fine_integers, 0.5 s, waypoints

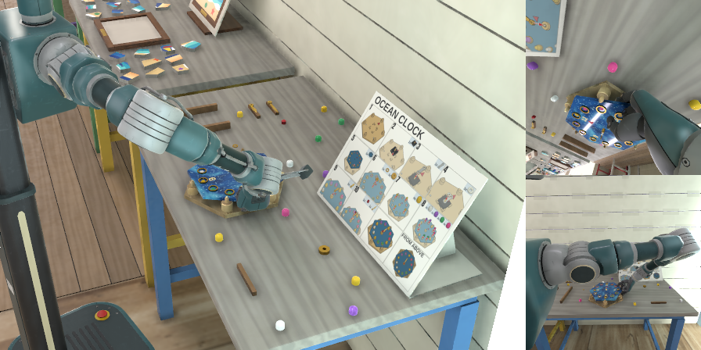R 385 -372 68, 36 92 -14, -5 -14 -99, 0, tips 21 52 118, 21 94 125, 6 40 62, -14 90 123, -22 38 54. Base. Camera -460 -1565 1049, 50 67 -55, 81 -59 0
38496,-37215,6754,-16955,3100,-2770,0,2131,5223,11821,2136,9434,12534,595,3971,6246,-1447,8975,12337,-2152,3792,5438,0,0,0

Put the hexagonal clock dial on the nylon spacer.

37240,-40306,6744,-16958,3097,-2773,59,2031,5123,11921,2154,9508,12541,495,4071,6446,-1267,9540,12264,-2055,3798,5440,5,-38,-1
